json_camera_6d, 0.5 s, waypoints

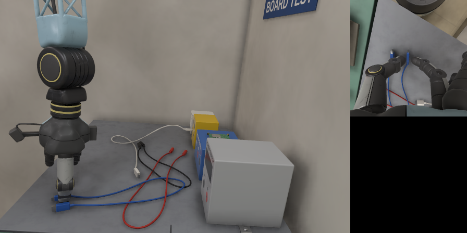R -253 167 608, -13 96 25, -40 -28 87, 13, tips 0 -19 176, 30 124 157, 0 17 178, -30 125 157. Camera 378, 7 -95 -29
{"arm": {"position": [-0.253, 0.167, 0.608], "rotation": [-0.908, -0.013, -0.418, -0.398, -0.281, 0.873], "gripper": 0.013, "thumb": [0.000, -0.019, 0.176], "index": [0.030, 0.124, 0.157], "middle": [0.000, 0.017, 0.178], "ring": [-0.030, 0.125, 0.157]}}

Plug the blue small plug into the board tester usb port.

{"arm": {"position": [-0.252, 0.168, 0.607], "rotation": [-0.908, -0.013, -0.418, -0.398, -0.281, 0.873], "gripper": 0.013, "thumb": [0.000, -0.019, 0.176], "index": [0.030, 0.124, 0.157], "middle": [0.000, 0.018, 0.178], "ring": [-0.030, 0.125, 0.157]}}
